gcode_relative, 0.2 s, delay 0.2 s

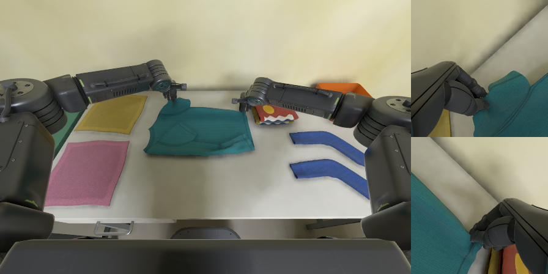R 624 -165 825, 1 0 -100, 100 0 1, 0, tips 14 38 105, 19 44 106, 4 43 106, -11 38 102, -23 40 92. L 652 136 864, 1 0 -100, -100 0 -1, 0, tips 12 -32 105, 18 -42 105, 4 -41 106, -11 -38 102, -23 -40 92. Base. Head 0 54. Camera 127 0 1313, 58 0 -81, 0 -100 0

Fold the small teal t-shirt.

T1 G91 G1 X-7.9 Y0.2 Z2.5
T2 G91 G1 X-22.1 Y-0.3 Z4.4 A0.0 B0.0 C0.0 S0.2
